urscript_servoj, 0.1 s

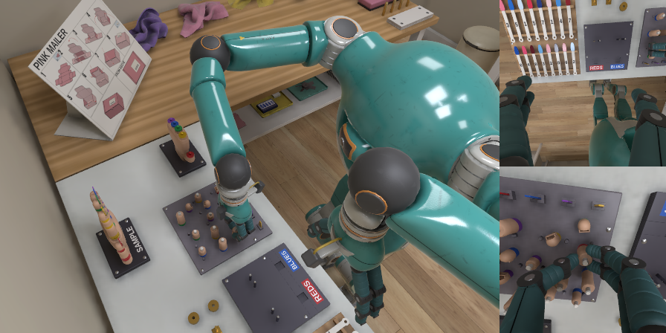R joints 114 41 -87 98 -87 78 155, 471 -14 40, 0 -1 -100, -28 96 -1, 7, tips 0 -12 144, 12 12 146, -12 12 146. L joints 127 87 -67 113 -61 107 -30, 411 254 302, 0 0 -100, 0 -100 0, 126, tips 0 75 145, 12 -74 147, -12 -74 147. Torso joints 401. Base. Camera 641 397 851, -28 -55 -79, -90 44 1
servoj([1.9863, 0.7086, -1.5206, 1.7106, -1.5156, 1.3639, 2.7089]) # right
rq_move(241) # right
set_thumb([0.000, -0.012, 0.144]) # right
set_index([0.012, 0.012, 0.146]) # right
set_middle([-0.012, 0.012, 0.146]) # right
servoj([2.2100, 1.5112, -1.1718, 1.9650, -1.0670, 1.8610, -0.5206]) # left
rq_move(0) # left
set_thumb([0.000, 0.075, 0.145]) # left
set_index([0.012, -0.074, 0.147]) # left
set_middle([-0.012, -0.074, 0.147]) # left
set_torso([0.401])
set_base([0.000, 0.000, 0.0000])

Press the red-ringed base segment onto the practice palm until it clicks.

servoj([2.0067, 0.7358, -1.5025, 1.7280, -1.4912, 1.3869, 2.6756]) # right
rq_move(255) # right
set_thumb([0.000, 0.023, 0.121]) # right
set_index([0.012, -0.017, 0.131]) # right
set_middle([-0.012, -0.017, 0.130]) # right
set_base([0.000, 0.000, 0.0001])
